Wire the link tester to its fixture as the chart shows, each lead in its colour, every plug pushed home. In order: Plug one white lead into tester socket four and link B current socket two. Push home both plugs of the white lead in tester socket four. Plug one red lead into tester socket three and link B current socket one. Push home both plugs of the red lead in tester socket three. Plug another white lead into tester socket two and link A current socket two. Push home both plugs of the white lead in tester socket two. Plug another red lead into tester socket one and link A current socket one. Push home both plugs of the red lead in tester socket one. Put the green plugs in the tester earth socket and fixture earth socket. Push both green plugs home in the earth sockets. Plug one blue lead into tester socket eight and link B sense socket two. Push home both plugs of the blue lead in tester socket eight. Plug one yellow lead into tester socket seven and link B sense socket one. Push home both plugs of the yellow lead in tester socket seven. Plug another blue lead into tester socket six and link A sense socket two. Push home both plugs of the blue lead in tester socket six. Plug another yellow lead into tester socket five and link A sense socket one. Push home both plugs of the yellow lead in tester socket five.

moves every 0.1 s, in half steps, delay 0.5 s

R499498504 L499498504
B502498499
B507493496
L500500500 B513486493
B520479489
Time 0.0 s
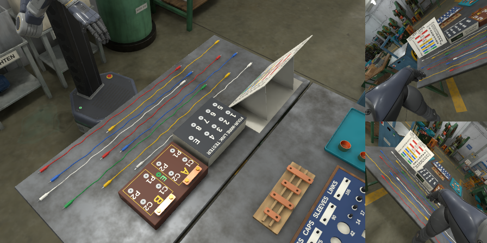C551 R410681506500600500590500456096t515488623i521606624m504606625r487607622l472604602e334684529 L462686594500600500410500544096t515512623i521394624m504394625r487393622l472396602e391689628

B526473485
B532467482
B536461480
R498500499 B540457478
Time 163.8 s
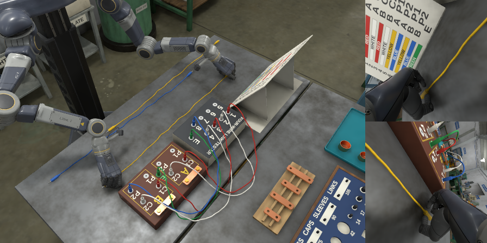C551 R426765381470590467573499432009t517529606i518564607m506543575r490540567l478539559e353680406 L557766533529590533424501565010t517471606i518435607m506456574r490460566l478461560e453738559

Rt500502500i500498501 L498504501501500502500t500498500i500502500
Rt501505497i501494497m500500498r500500498 Lt501498499i501503499
Rt502512493i502488493m500500497r500500497l501500498 Lt502490494i502510494m500500497r500500497l501499498
Rt503517489i504482489m500500497r500500497 Lt503483490i504516490
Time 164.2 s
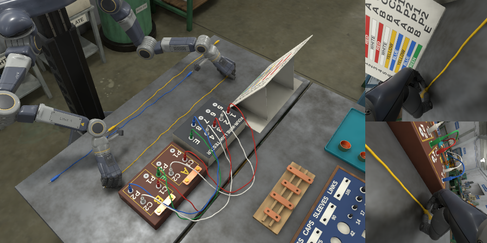C551 R427765381471590467573499432002t517534606i518560607m506543575r490540567l478539559e353680406 L557766533529590533424501566002t517466606i518441607m506456574r490460566l478461560e453738559

Rm500500497r500500497l501501497 Lt503482489i504517489m500500497r500500497l501500497
Rt503518489i504482489m500500497r500500497 Lt502481488i504518489m500500497r500500497l501500497
Rm500500497r500500497l501500498 Lm500500497r500500497
Rm500500497r500500497l500500498 Lm500500497r500500497l500500498
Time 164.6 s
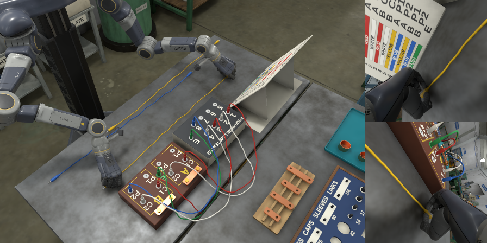C551 R426765381470590467573499432000t517535606i518558607m506543573r490540566l478539559e353680406 L557766533529590533424500565001t517465606i519442607m506456574r490460566l478461560e454738559

Lm500500497r500500497l500500498
R497504503m500500497r500501497l500500498 L498502501500500500500
R498492506499500498500 L494490498497500497500m500500497r500499497l500499498
R500476508496500493500m500500497r500501498l500501498 L489474493493500494500
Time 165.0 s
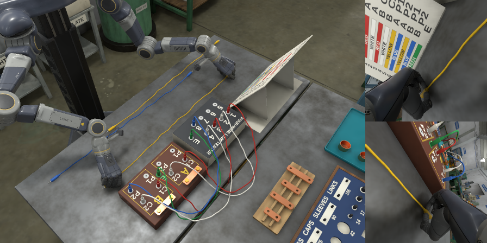C551 R426765381470590467573499432000t517536606i518558607m506544569r490540562l479540556e353680406 L557766533529590533424500566000t518465606i518442607m506456570r490460562l479461556e454738559

R500450506490500485500t502517490i503484490r500501498 L483450485485498486500t502482489i504517489m500500497l500499498
R502432507484502475500t501512493i503488493m500501498l500501498e469484498 L475430477477496479500t502487492i503513492r499499498
R502418507477502463500t500508496i501492496m500501498r499501498e461488500 L468418466468496473500t501491495i502509495m500499498l500499498
R502414507473502455500t500509495i502490495r499501499l500501499e449504503 L465412462461496469500t501489494i502511494r499499499l500499499
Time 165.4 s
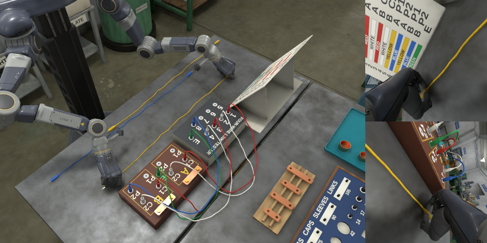C551 R426765381471590467573499432000t517536606i518558607m506544566r490540559l479540553e353680406 L557765533529590533424500566000t518465606i518442607m507456566r491460559l479460554e453739559

R503414505470502450500t501511493i503488493m500501499r499502499e453516506 L463414459455494465500t501487493i502512493r500498500
R501418502468504450500t501513492i503486491e459526508 L462418455454492463500t501485491i503514491
R499418496474504450500t502515491i504485490r500501500e460526510 L459420445453492467500t502484490i503516490
R497416487480504449500t502517490i504483489m500500501e458522511 L454418438453492473500t503483489i502517488
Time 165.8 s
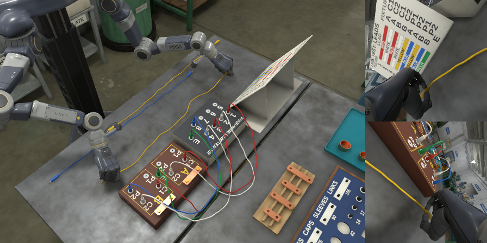C551 R428754382484590459571482432000t518536606i518557607m506544563r490541556l478541551e345677406 L553754528540589521424519563000t518465606i518443608m507456563r490459556l478459551e446742559

R494420478490506452500t502518489i504483488e460516512 L452420431455492484500t504482488i503518487
R490422468497506456500e460508512 L452422425456492494500t503484490i504516488
R488426461507506458500t502516490i504484489e461502512 L451426421458492503500t503483490i504517488
R486430459515506460500t501512493i502488492m500500499e463500513 L449430418459492508500t503482489i504518487
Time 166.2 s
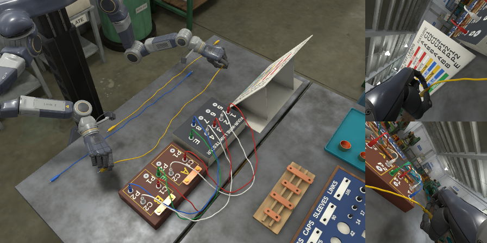C551 R430732382518577439553440440000t518536606i518557607m506545562r490543555l478542551e335681408 L545732515564576492433561543000t516464606i519443608m507455562r490457556l478458551e432746558

R485430455520506464500t501507496i502492495r500501499e466494512 L449432418459494514500
R484432450524506465500e468488510 L450432416459496520500
R485434448528504466500t502506497e473484509 L453434413461496523500
R487436447530504467500e484484506 L457438412462496525500
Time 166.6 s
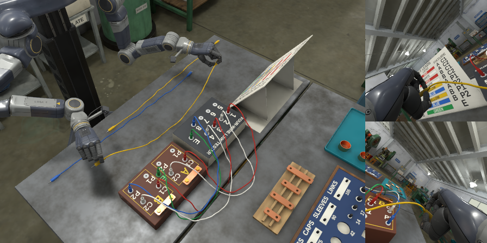C551 R429717376537566435530425441000t518536606i519557607m506545563r490543556l478542551e326683410 L536717500570567475436574520000t517464605i518443608m507455562r490457556l478458551e431746555

R495438443532504465500e489478501 L464440410461500529500
R504442437537502464500m500500501r500499501e505476495 L473442406458502532500t503484491i503517489
R519446430539502463500t502509496i501491495e524478488 L491448402457506536500t503483490i504517488
R534454428539502461500t502511495i501490493e540478482 L512456402459512537500i504518487
